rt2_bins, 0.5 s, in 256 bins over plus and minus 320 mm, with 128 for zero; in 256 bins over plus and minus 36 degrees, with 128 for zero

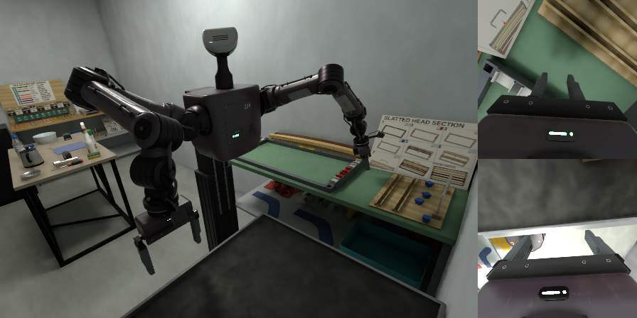R 387 -476 1042, 0 0 -100, 0 -100 0, 110. L 441 545 876, 23 16 -96, 50 -87 -3, 39. Base. Camera 809 -625 1441, -69 60 -40, 69 72 -9

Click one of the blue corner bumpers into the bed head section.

0 128 128 128 128 128 128 0 186 121 128 131 117 148 164 128 128 128
